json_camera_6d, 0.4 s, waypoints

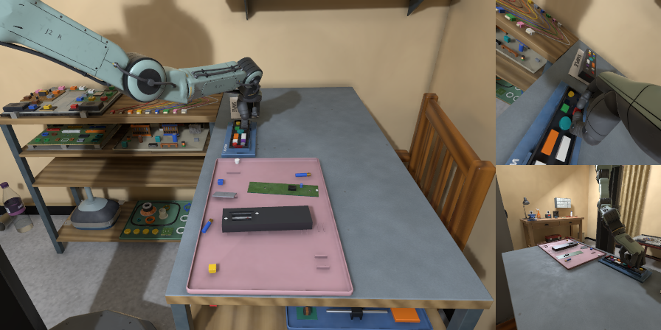R -8 -142 1237, 1 85 53, 8 -52 85, 1, tips 22 41 129, 24 69 131, 8 53 83, -14 49 74. Camera 1359, -3 -85 -52
{"arm": {"position": [-0.008, -0.142, 1.237], "rotation": [-0.997, -0.037, 0.075, 0.083, -0.524, 0.847], "gripper": 0.001, "thumb": [0.022, 0.041, 0.129], "index": [0.024, 0.069, 0.131], "middle": [0.008, 0.053, 0.083], "ring": [-0.014, 0.049, 0.074]}}

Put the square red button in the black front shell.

{"arm": {"position": [-0.007, -0.138, 1.240], "rotation": [-0.997, -0.050, 0.062, 0.079, -0.511, 0.856], "gripper": 0.000, "thumb": [0.023, 0.043, 0.128], "index": [0.024, 0.067, 0.130], "middle": [0.008, 0.053, 0.083], "ring": [-0.013, 0.049, 0.074]}}
